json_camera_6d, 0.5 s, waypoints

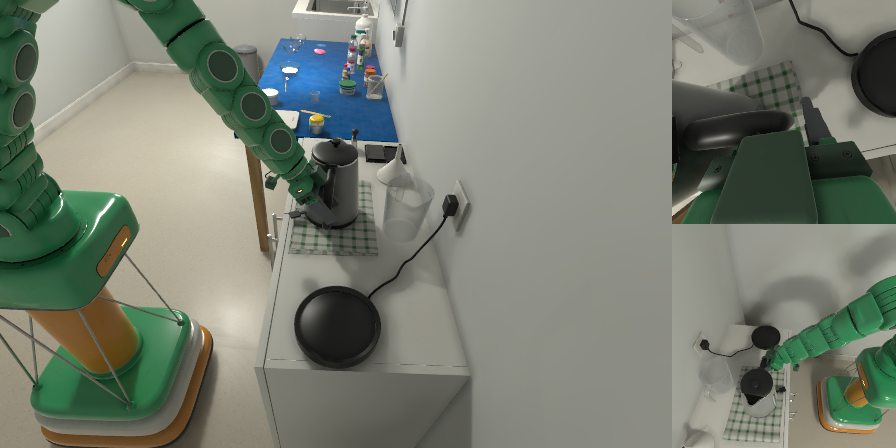R -12 -33 807, 57 65 50, -12 67 -73, 50. Camera 641, 5 -73 -68
{"arm": {"position": [-0.012, -0.033, 0.807], "rotation": [0.811, -0.362, -0.459, -0.115, 0.671, -0.732], "gripper": 0.050}}

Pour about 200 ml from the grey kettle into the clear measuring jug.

{"arm": {"position": [-0.010, -0.032, 0.807], "rotation": [0.809, -0.365, -0.462, -0.115, 0.671, -0.732], "gripper": 0.010}}
